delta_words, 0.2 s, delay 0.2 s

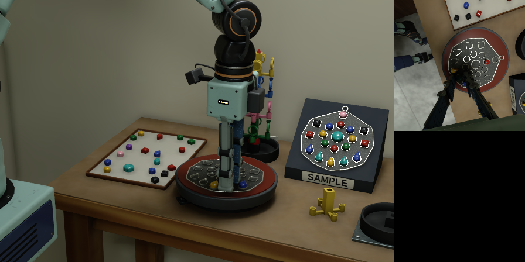R 66 509 1035, 0 100 -1, 37 1 93, 26. Base. Camera 575, 1 38 93, 100 -2 0

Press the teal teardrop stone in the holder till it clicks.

R left 1 up 9 near 2 tipaway 0 close 26 B500500500
